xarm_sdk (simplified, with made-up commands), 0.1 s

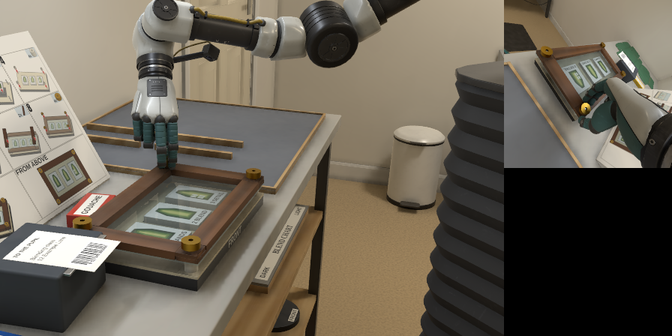R 535 -412 68, 0 0 -100, 42 91 0, 31, tips 15 24 124, 23 70 126, 6 70 125, -10 40 66, -21 39 60. Base. Camera 988 506 434, -53 -77 -35, -83 56 3
arm.set_servo_cartesian([534.8, -412.3, 68.1, 179.7, 0.0, 155.0])
arm.set_gripper_position(274)
arm.move_thumb(14.8, 23.8, 124.3)
arm.move_index(23.5, 69.7, 125.6)
arm.move_middle(5.9, 70.0, 124.9)
arm.move_ring(-9.8, 40.5, 66.0)
arm.move_little(-21.1, 38.9, 59.8)
base.move(0.0, 0.0, 0.0)

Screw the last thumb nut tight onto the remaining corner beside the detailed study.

arm.set_servo_cartesian([535.6, -411.4, 68.5, 179.9, -0.1, 158.0])
arm.move_thumb(14.8, 23.5, 124.3)
arm.move_middle(5.9, 70.7, 124.9)
arm.move_ring(-9.9, 40.5, 65.9)
arm.move_little(-20.8, 38.8, 59.8)
base.move(0.0, 0.1, 0.0)
